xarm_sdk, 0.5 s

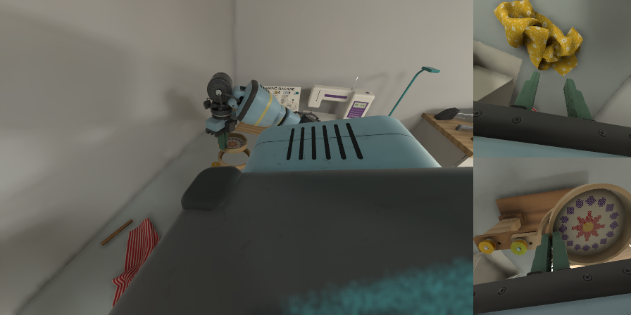R 321 -514 251, 2 1 -100, -29 -96 -1, 4. L 391 266 217, 1 0 -100, 99 16 0, 38. Base. Head -70 40. Camera 113 -80 600, 26 -72 -65, -94 -34 0
right.set_servo_cartesian([321.0, -514.5, 251.0, -179.3, -0.7, -16.6])
right.set_gripper_position(32)
left.set_servo_cartesian([390.8, 266.5, 216.9, 179.7, 0.3, 99.4])
left.set_gripper_position(296)
base.move(0.0, 0.0, 0.0)
head.move(-70.4, 40.3)

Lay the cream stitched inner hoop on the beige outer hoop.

right.set_servo_cartesian([299.1, -518.0, 242.0, -179.9, 0.1, -21.1])
right.set_gripper_position(3)
left.set_servo_cartesian([390.7, 266.7, 216.6, 179.7, 0.2, 99.4])
base.move(0.0, -0.1, 0.0)
head.move(-70.2, 40.3)
